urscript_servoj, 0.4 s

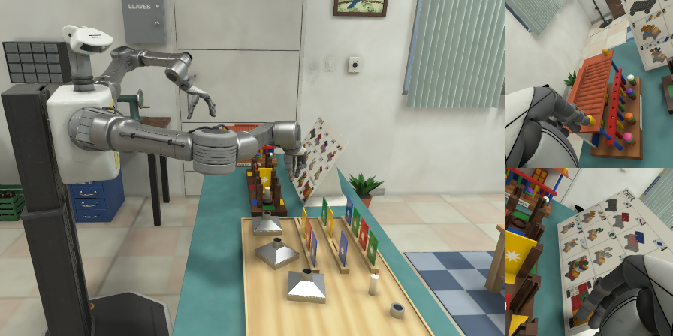R joints 70 67 -70 103 82 -41 9, 716 -224 153, 8 6 -100, 70 70 10, 19, tips 16 33 134, 25 68 135, 7 68 135, -11 44 71. L joints 92 96 -78 125 -104 73 -111, 512 333 266, 0 0 -100, -97 -26 0, 104, tips 9 10 133, 25 -112 135, 6 -113 135, -11 -113 131. Torso joints 695. Base. Camera 153 -1310 649, 33 87 -36, 94 -35 1
servoj([1.2229, 1.1626, -1.2288, 1.7996, 1.4393, -0.7185, 0.1558]) # right
rq_move(208) # right
set_thumb([0.016, 0.033, 0.134]) # right
set_index([0.025, 0.068, 0.135]) # right
set_middle([0.007, 0.068, 0.135]) # right
set_ring([-0.011, 0.044, 0.071]) # right
servoj([1.6096, 1.6716, -1.3541, 2.1794, -1.8122, 1.2791, -1.9443]) # left
rq_move(0) # left
set_thumb([0.009, 0.010, 0.133]) # left
set_index([0.025, -0.112, 0.135]) # left
set_middle([0.006, -0.113, 0.135]) # left
set_ring([-0.011, -0.113, 0.131]) # left
set_torso([0.695])
set_base([0.000, 0.000, 0.0000])

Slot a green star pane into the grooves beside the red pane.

servoj([1.1486, 1.2506, -1.2143, 1.7541, 1.2606, -0.7112, 0.4266]) # right
set_thumb([0.015, 0.033, 0.134]) # right
set_index([0.025, 0.067, 0.135]) # right
servoj([1.6090, 1.6707, -1.3543, 2.1792, -1.8126, 1.2796, -1.9441]) # left
set_base([0.000, 0.000, -0.0001])
